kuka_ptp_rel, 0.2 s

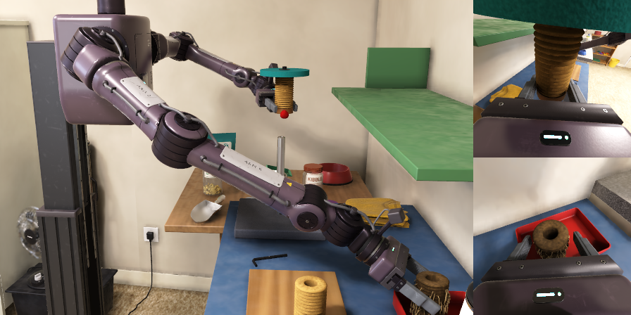R joints 54 31 -69 33 -3 -18 82, 782 -441 71, 80 -28 -53, -33 -94 0, 85. L joints 92 83 -114 107 -1 44 70, 516 207 318, 34 -92 -20, -94 -35 0, 57. Torso joints 848. Base. Camera 468 -1263 556, -7 96 -26, 100 7 0

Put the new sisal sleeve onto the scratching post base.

R: PTP_REL {A1 -0.86, A2 1.89, A3 0.26, A4 3.66, A5 0.04, A6 -1.62, A7 0.24}
L: GRIP(47.0)
